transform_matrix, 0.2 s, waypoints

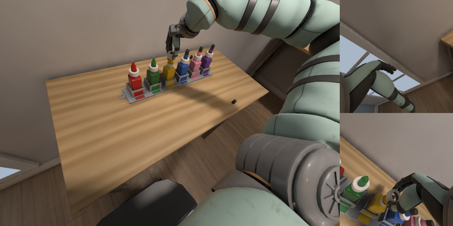R 564 -329 152, 0 0 -100, 98 -17 0, 28, tips 11 20 104, 18 60 105, 3 62 105. L 441 388 284, 0 0 -100, -95 -30 0, 81, tips 13 10 103, 18 -89 104, 3 -90 105. Base. Camera 216 -46 405, 38 -41 -83, -53 -83 17
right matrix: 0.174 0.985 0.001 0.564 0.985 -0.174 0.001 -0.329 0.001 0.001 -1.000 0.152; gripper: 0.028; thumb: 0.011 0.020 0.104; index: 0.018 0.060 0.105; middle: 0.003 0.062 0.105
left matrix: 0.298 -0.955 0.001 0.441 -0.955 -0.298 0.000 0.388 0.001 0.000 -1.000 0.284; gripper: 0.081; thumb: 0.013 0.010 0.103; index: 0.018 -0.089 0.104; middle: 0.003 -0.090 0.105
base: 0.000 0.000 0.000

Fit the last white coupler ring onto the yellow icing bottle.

right matrix: 0.174 0.985 0.002 0.564 0.985 -0.174 0.002 -0.329 0.002 0.002 -1.000 0.137; gripper: 0.014; thumb: 0.013 0.036 0.099; index: 0.017 0.050 0.102; middle: 0.004 0.055 0.103
